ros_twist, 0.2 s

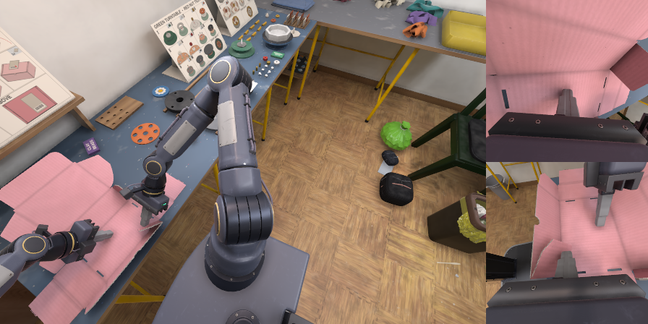R 382 -123 45, 9 64 -76, 99 -14 0, 0. L 485 -40 15, -6 -47 -88, -13 -87 48, 0. Base. Head -66 57. Camera 0 -64 729, 22 -50 -84, -91 -41 0

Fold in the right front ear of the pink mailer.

right_twist: {linear: {x: 0.061, y: -0.168, z: 0.021}, angular: {x: -0.04, y: 0.02, z: 0.00}}
right_gripper: {position: 0.030}
left_twist: {linear: {x: 0.000, y: 0.000, z: 0.000}, angular: {x: 0.00, y: 0.00, z: 0.00}}
left_gripper: {position: 0.000}
cmd_vel: {linear: {x: 0.000, y: 0.000}, angular: {z: 0.00}}
head: {pan: 0.00, tilt: 0.00}
